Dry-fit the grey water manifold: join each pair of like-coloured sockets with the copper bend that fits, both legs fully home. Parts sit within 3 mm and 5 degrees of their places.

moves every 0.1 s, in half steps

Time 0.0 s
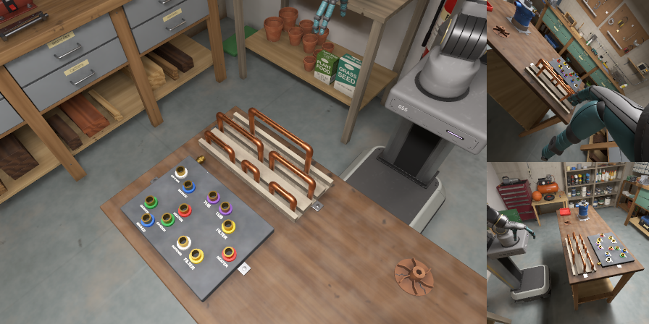C554 R548626449500600500430500429081t513490603i518589604m503590605e642580473

R499500498
B503499500
B512495499
B524490499
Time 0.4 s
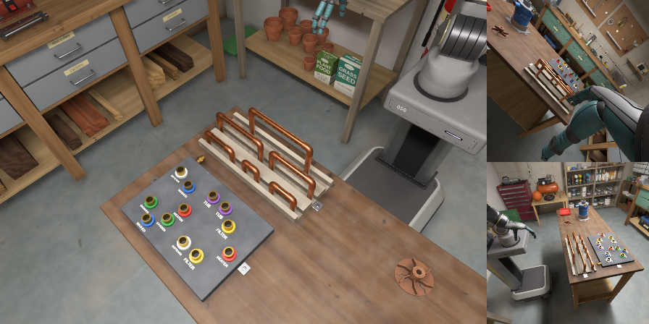C554 R546626448500600500430500429081t513490603i518589604m503590605e640580473

B536485498
B546482497
R496500500 B553479497
B558477497
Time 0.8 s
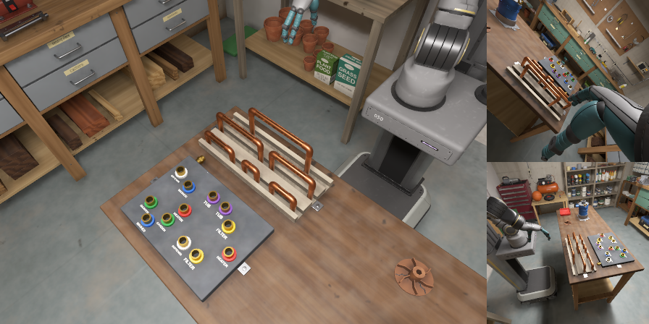C554 R528626441500600500429500429081t513490603i518589604m503590605e622580465

B560475497
B560475496
B556477496
B551480497
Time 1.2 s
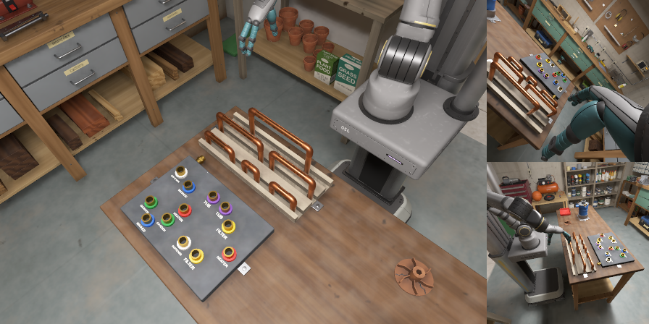C554 R500626431500600500429500430081t513490603i518589604m503590605e598580454

B543483498
B533487498
B522491499
B510496500
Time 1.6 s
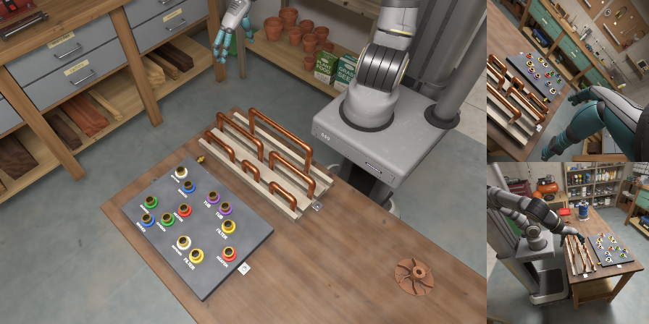C554 R488626426500600500428500430081t513490603i518589604m503590605e583580448

hold
hold
hold
hold
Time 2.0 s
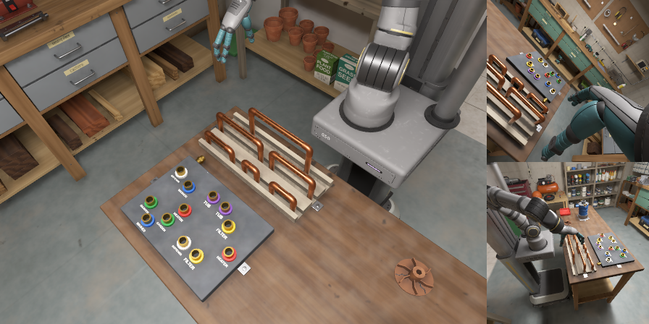C554 R488626426500600500428500430081t513490603i518589604m503590605e583580448

R498510484t500502501i500498501m500498500
R502522467502500499500t500507501i500493501m500492500
R504538445503500497500t500511501i500489501m500488500
R506550429503500497500t500512500i500488500m500488500
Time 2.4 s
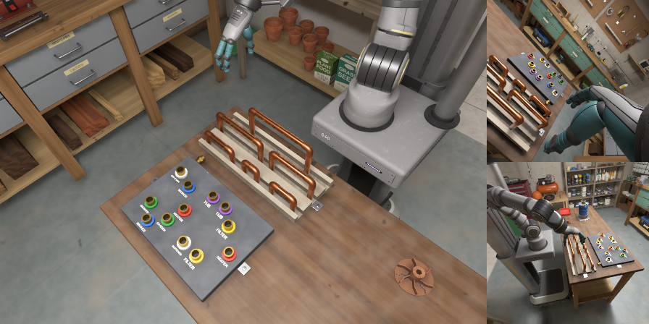C554 R489630419501600501428502430069t513498605i518579606m503580605e583580447

R506560413504500494500t500512500i500489500m500488500
R506566403504500494500t500512500i500489500m500488500
R507570396506500493500t500514500i500488500m500488500
R507572396506498493500t500513500i500489500m500488500
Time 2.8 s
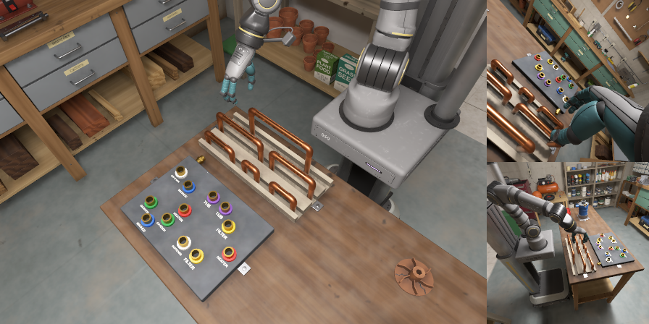C554 R490643402505600505429507430039t513513605i518565606m503566605e579577441

R508574397506498493500t500504500i500498500m500499500
R507576400507500495500t501516497i500490498m500494499
R506574409505500496500t500502500i500497500m500497500
R506572420505500496500t500507498i500493499m500495499
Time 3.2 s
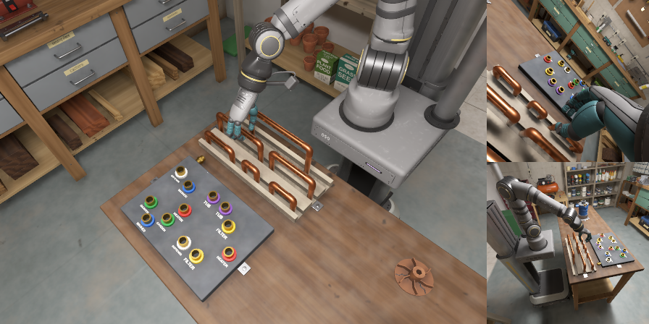C554 R492655386508599508429512430022t513524604i518558605m503560605e571574428

R503566438t502518494i499486496m500491498
R502558456501500497500t500497501i500501500m500499500
R501544476m500502501
R502530488
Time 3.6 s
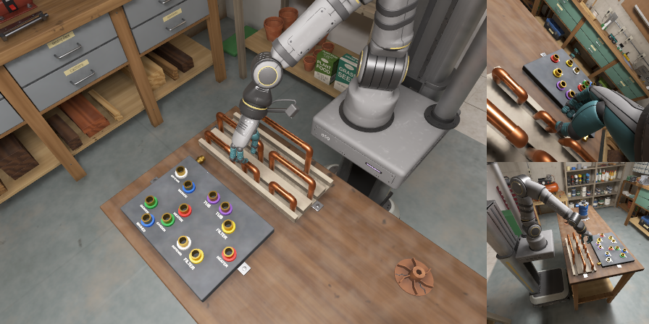C554 R493667376510599510429514431021t513524604i518557605m503558605e566574414

R500518496
hold
hold
hold
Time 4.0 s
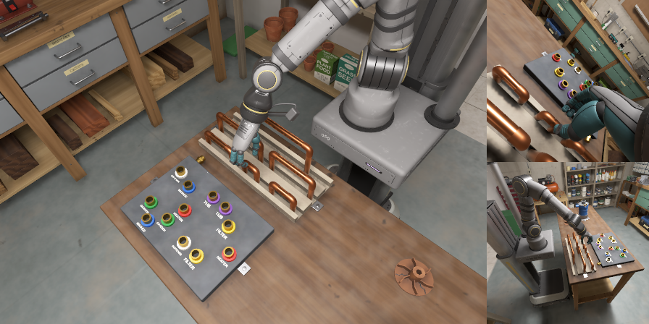C554 R493668376510599510429514430026t513520605i518558605m503559605e566574412

R497512499
R496526500
R496538500
R498540501
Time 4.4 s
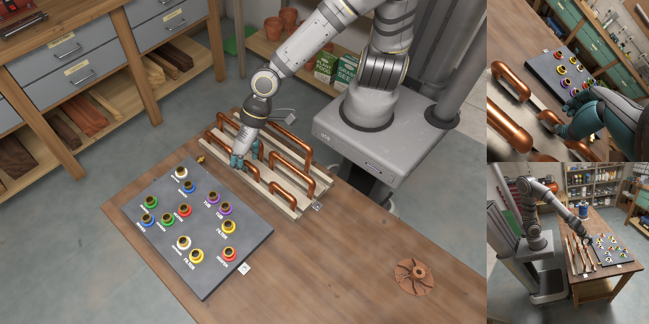C554 R493672376510599510430514430026t513520605i518558605m503559605e564575408

R501534502
R501526504
R501514502
R500506500
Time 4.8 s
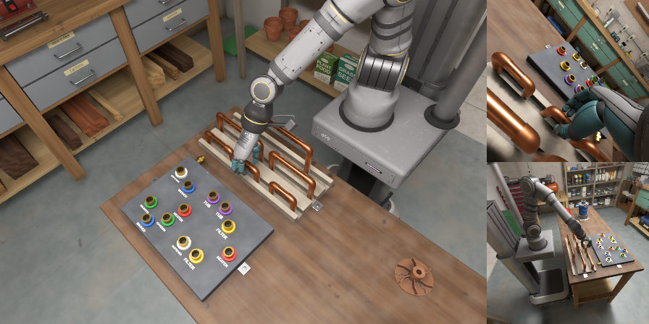C554 R493678376510599510430514430026t513520605i518558605m503559605e562576405

hold
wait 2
Rt501509500i500491500m500490500
hold
Ri500492500
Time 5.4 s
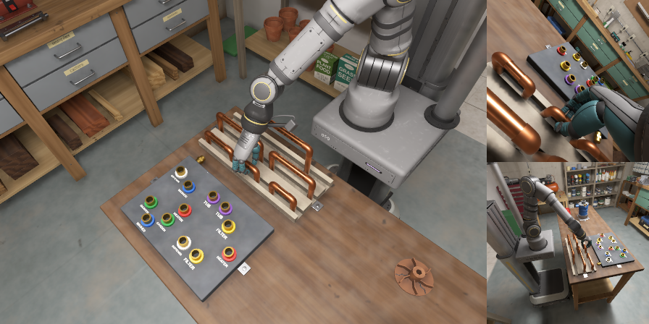C554 R493678376510599510430514430018t513524605i518554605m503554606e562576405

Rt500505499m500496499
Rt500508499i500495500m500494499
Rt500511498i500493499m500493498
Rt500514496i500491498m500491497
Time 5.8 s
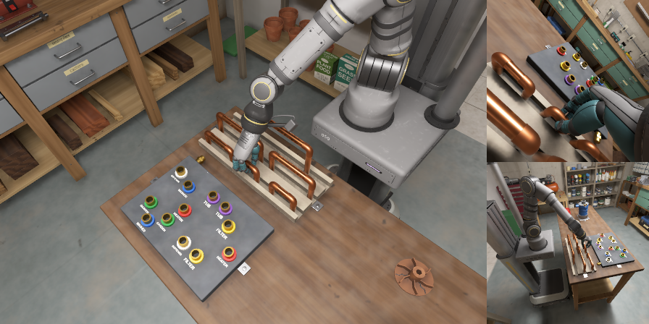C554 R493678376510599510430514430011t513526606i518550606m503550606e562576405

Rt500517494i499490496m501491495
Rt501518493m501490494
Rt500519492i499492496m501490493
hold
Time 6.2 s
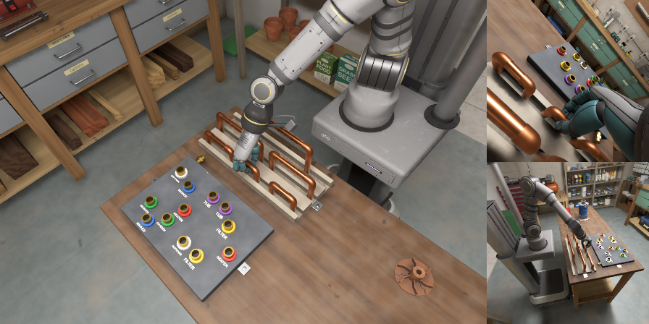C554 R493678376510599510430514430010t513526605i518549605m504549605e562576405

hold
hold
hold
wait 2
R497498499
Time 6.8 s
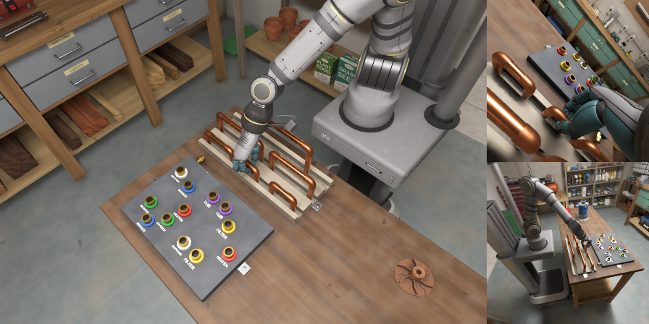C554 R493678376510599510430514430010t513527605i518550605m504549604e562576405

hold
hold
hold
R500482500
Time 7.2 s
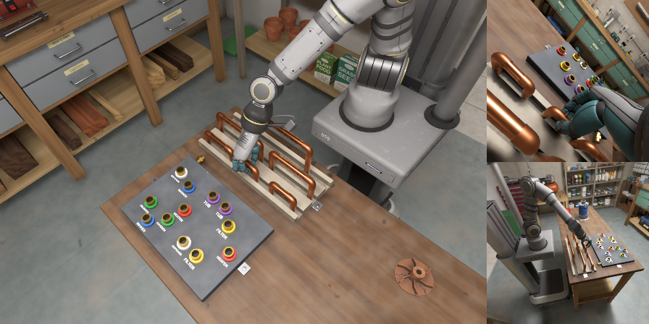C554 R493678376510599510430514430010t513527605i518550605m504549604e562576405

R497464499
R488446486
R474440472
R451446449502498499500
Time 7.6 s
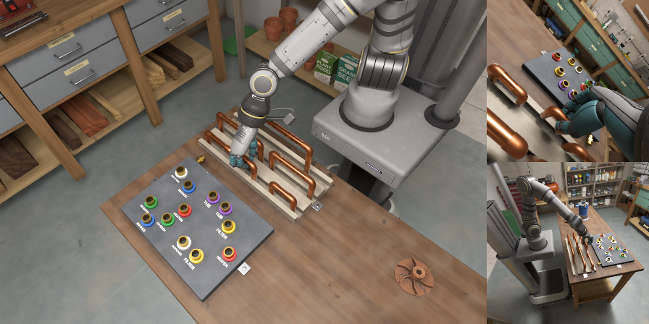C554 R491669374510599509430514430010t513527605i518550605m504549604e564575408

R434458432502496499500
R428474423e464534411
R433484426499496498500e463540418
R445496438
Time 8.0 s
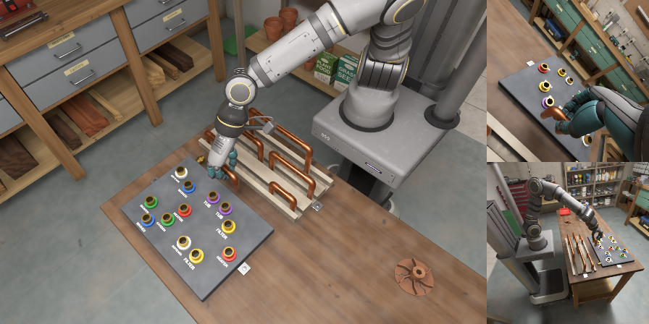C554 R480664363511599511431515429010t513527604i518550605m504549604e559580394

R457506453
R473512470
R486514486
R494512496
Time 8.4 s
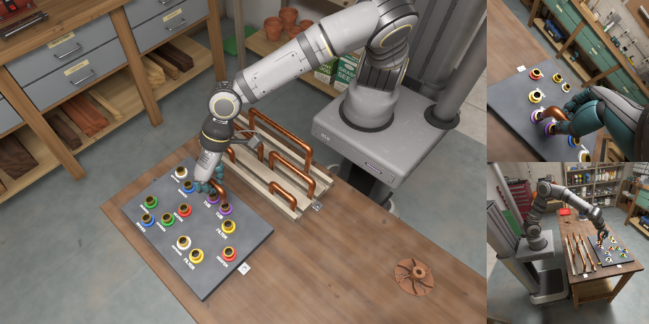C554 R473665354511599511432515429010t513527604i518550605m504549604e554585387

hold
hold
hold
hold
R500502500499498498500
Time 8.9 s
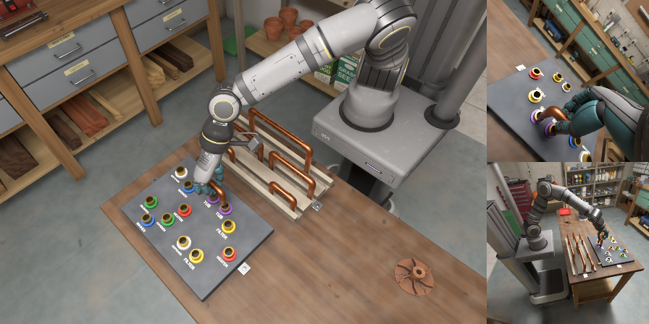C554 R473666354511599511432515429010t513527604i518550605m504549604e554585387

R500506500499496496500
R500508500496494495500
R500508500
R498508501
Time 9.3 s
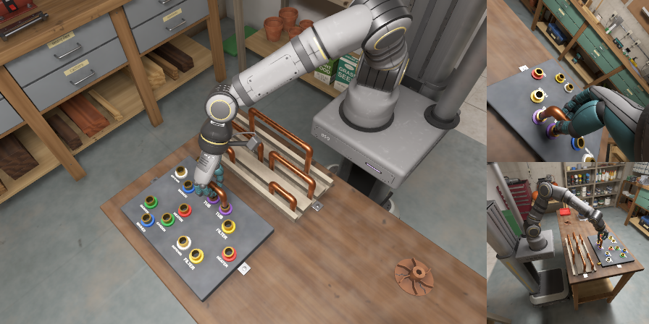C554 R473668354513599509434515426010t513527604i518550605m504549604e552586387

R500510500499500498500
R498512501
R501516502
R499518503
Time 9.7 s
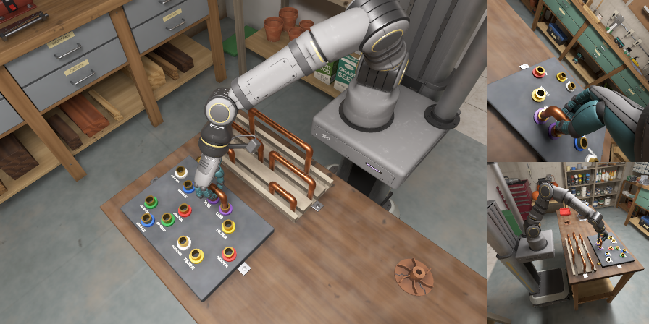C554 R473670354514599509434516426010t513527604i518550605m504549604e551587387

R500518500
R500518500
R500516500
hold
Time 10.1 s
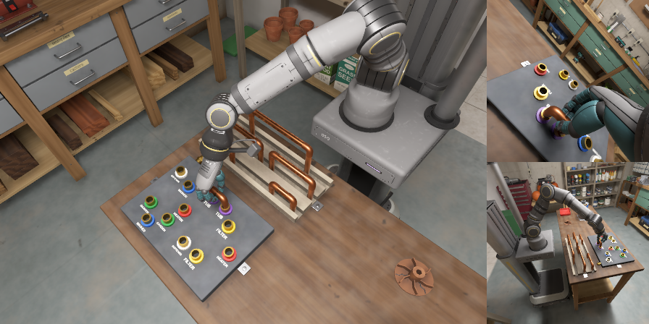C554 R473674354514599509434516426010t513527604i518550605m504549604e550588386

R498504501
hold
hold
R500500500
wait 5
R501500502
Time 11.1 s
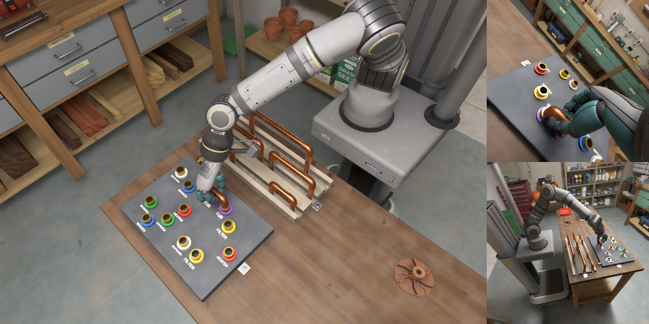C554 R473674354513599509434516426010t513527605i518550605m504549604e550588386

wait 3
Rt498503500i500499500m500500501
Rt499501500
Rt500500499i500501500m500500499
Rt501500500m500500499
Rt501499499i500502499m500501499
Rt500498500i500502500m500502500
